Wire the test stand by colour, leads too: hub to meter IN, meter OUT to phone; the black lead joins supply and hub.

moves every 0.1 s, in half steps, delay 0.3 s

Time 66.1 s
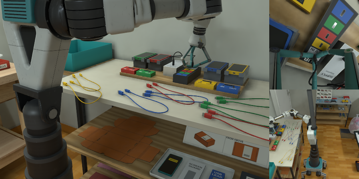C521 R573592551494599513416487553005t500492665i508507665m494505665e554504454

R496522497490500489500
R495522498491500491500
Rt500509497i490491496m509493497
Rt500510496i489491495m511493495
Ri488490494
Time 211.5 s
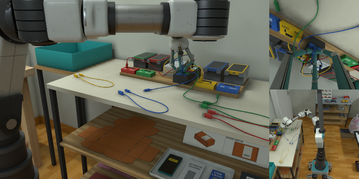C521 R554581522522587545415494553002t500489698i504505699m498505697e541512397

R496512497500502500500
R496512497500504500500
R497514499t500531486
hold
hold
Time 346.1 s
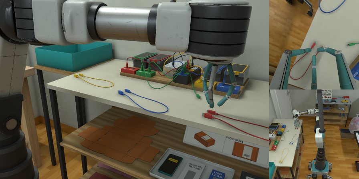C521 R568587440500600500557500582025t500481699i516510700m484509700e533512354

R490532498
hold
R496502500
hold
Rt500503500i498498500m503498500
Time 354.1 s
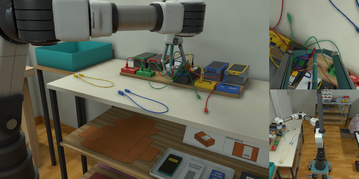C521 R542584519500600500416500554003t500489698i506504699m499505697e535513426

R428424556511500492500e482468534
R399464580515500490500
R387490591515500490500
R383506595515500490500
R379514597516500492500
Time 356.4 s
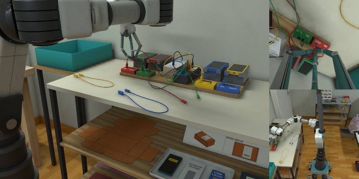C521 R496575561517595526417500555003t500489698i506504699m499505697e517509456

R496524500503508501500
R497514499
hold
R497500499
hold
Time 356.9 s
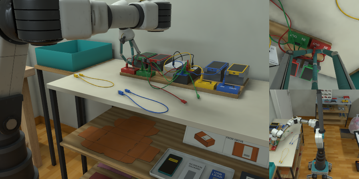C521 R496584562519595526426497567003t500489698i506504699m499505697e516515457

hold
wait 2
R495498496505492497500
R496500493510484497500
R498502492510484497500e521504475
R498504496
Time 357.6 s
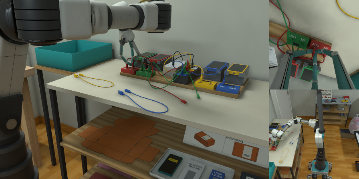C521 R496584562519595526426497567003t500489698i506504699m499505697e516515457

R497506499
R496508500
Rt500528488
hold
hold
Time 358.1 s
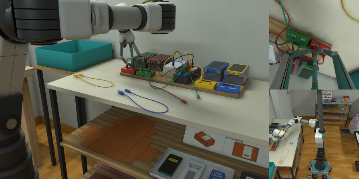C521 R496585561519593532421495561003t500489698i506504699m499505697e519515454

R497504499500502500500
R497506499
R497510499
R496510497500502500500
R496512497
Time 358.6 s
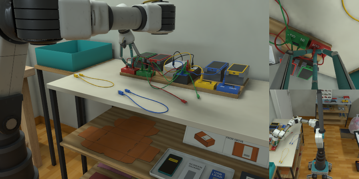C521 R495586561519593532421495561003t500489698i505504699m499505697e519516454

R496512497
R497512499497502499500
hold
hold
R498510496
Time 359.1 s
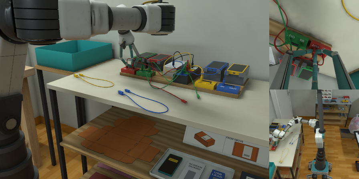C521 R495586561519592533422494562002t500489698i505504699m499505697e519517454

hold
hold
R498514496t500529488i465479479
R498516496i465478478m531478480
Ri464478478
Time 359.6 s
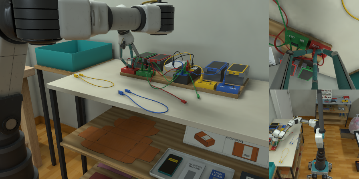C521 R495586561520593532422495563002t500489698i505504699m499505697e518517454

hold
hold
R496514497
R496516497
hold
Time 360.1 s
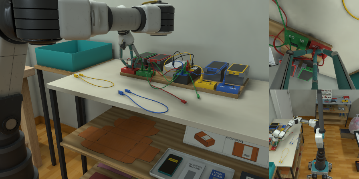C521 R496587561520593532422495562002t500489698i505504699m499505697e518517454

hold
R496506497
R496500497
hold
Ri465479478
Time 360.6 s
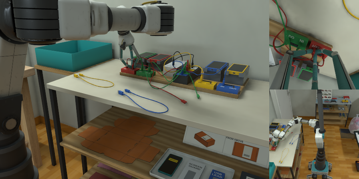C521 R496587561520593532422495563002t500489698i505504699m499505697e518517454

R495498496t500521492i475484486m521483488
Rt500505498i494496495m501495497
Rt500494501i509504500m487503502
R496496497t500497502i507503501m489502502
R498486496t500492502i511505502m485504503
R499476498t500493501i508504501m489505501
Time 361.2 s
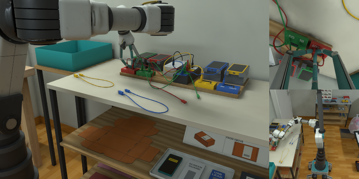C521 R496587561520593532422495563005t500488698i506505698m497506697e518517454

R497462499t500495500m494503500
R496448497t500499500i501501500m499501500
R493432495t500495500i504503500m496502500e502464499
R490422489e504458495
R489420488i504502500
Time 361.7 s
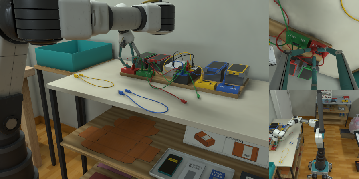C521 R496584561520593531422495563031t500478700i518511700m481511699e519515454

R489432488500500500500
R493456490
R495476496
hold
hold
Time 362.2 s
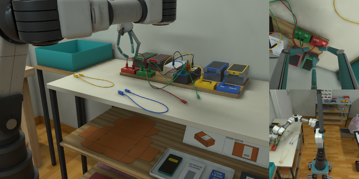C521 R494569559520593532422495563040t500473700i523513700m477513699e519507453

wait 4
R495500498
hold
hold
R497498499
hold
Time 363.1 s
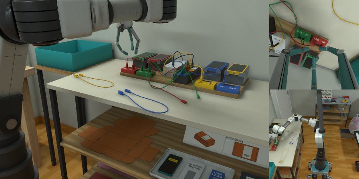C521 R494566559520593532422495563040t500473700i523513700m477513699e519506453

hold
R518500470500520509500t500507500i495497500m505498500
R542502438502540517500t500511500i490494500m510495500
R569504403501560524500t500508497i490494497m510495497e560514417
R582506385501572529500t500502500i499499500m501500500e566514398
R588508375500580530500t500501501i499499501m501499501e562514391
R589512372498584530500t500509498i489494497m510494497e557516384
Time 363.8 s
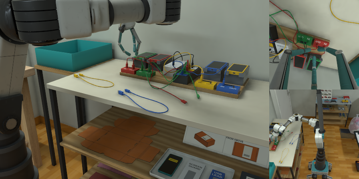C521 R500567550518594529437488576021t500483699i514508699m485509699e525508445

R589516372496584527500t500502500i499499500m500499500
R589518372495584525500i502501501m499501501
R587522373494584523500
R587524373493584522500
R588526375492584520500e519508386
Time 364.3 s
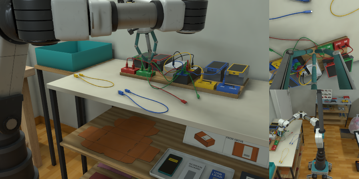C521 R519571521512597520497481598015t500486699i512507699m487507699e537511419

R586526376491584518500e513504387
R588526375490584516500e507502393
R586528376490584515500e502504400
R581530383489580513500
R572532397489572510500
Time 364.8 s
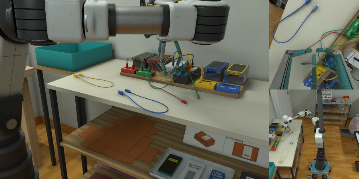C521 R536577495506599510554488583018t500485700i513507700m487508699e541513399

R553538425492556506500
R531540452493540504500
R513528477496522502500
R503512492497510499500
R499500498
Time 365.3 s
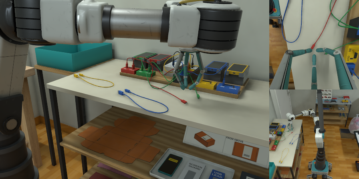C521 R552585471500600501591500541018t500485700i513507700m487508699e540515378

hold
hold
hold
hold
hold
hold
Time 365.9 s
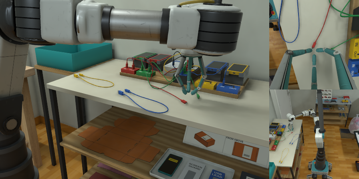C521 R553587469500600500593500537018t500485700i513507700m487508699e540515378

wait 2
R490514507500494500500t500494500i505503500m495502500
R483530516500488500500t500493500i506504500m494503500
R480542517500486500500i505503500
R483542516500488500500
R489538508500492500500
R495534503501496502500
R498524501499498512500
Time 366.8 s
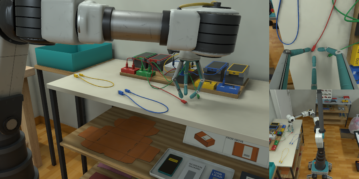C521 R550594472500600500590500544031t500478700i519511700m481511700e540517381

R503516501499500519500
R501508502498500517500
hold
Rt500505500i496498500m503500501
hold
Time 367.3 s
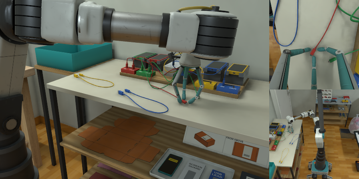C521 R550598473493600500589506545031t500478700i519510699m481510698e540519382

R495510498t500505500i496498500
Rt500505500i496498500
Rt500505500i496498500m503500501
Rt500505500i496498500m499502501
Rt500503499i496498499m503500500
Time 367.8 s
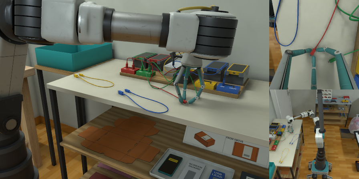C521 R550598473491600499589508545024t500484700i515508699m481509698e540519383

Rt500508496i489494496m511496497
Rt500513494i483490493m519492494
Rt500514495i482489493m519491495
Ri484489494m516491496
Rt500514495i491490496m512490497
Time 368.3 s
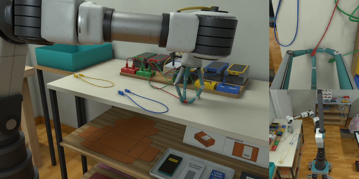C521 R550598473491600499589508545018t500488698i512508698m483509697e540519383

Ri496487497m505491498
Ri496486496m501490498
Ri497485496
hold
Ri491490496m507493497
hold
R496490497
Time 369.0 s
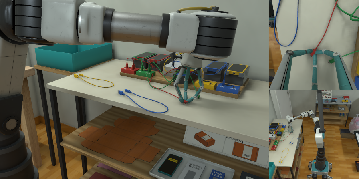C521 R550599473491600499589509545009t500488698i504508696m491508696e540519383

R497462499e501484497
R498440501
R498430501
R497446499
hold
Ri493488495
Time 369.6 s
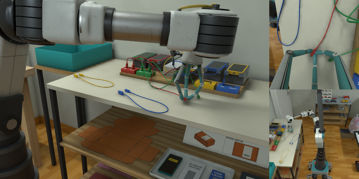C521 R550593473490600499589509545009t500488698i503508697m492508696e540516383

hold
hold
B501500500
B510500500
B524500500
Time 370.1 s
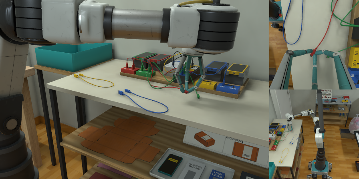C521 R550588473490600499589509545009t500488698i503508696m492508696e540515383

B537500500
B541500500
B534500499
B519500500
hold
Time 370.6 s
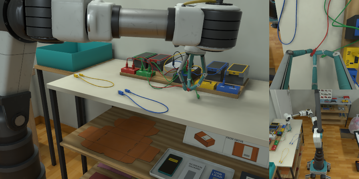C521 R555588481490600499589509545009t500488698i503508696m492508696e545515391

hold
R496496500i494487495
hold
hold
hold
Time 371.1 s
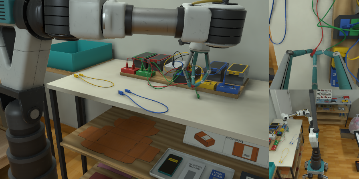C521 R560588489490600499589509545009t500488698i503508696m492508696e550515399

R495466503502482499500
R494434505504462498500
R490412515505440497500
R485414519505424497500
R484422529507416496500
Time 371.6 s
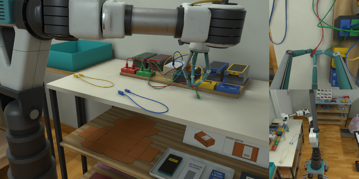C521 R560587489490600499587509548009t500488698i503508696m492508696e550515399

R479432538507412496500
R474444545505412497500e500482547
R468458555505412497500e499484559
R465470563505412497500e498488560
R462482570504412495500
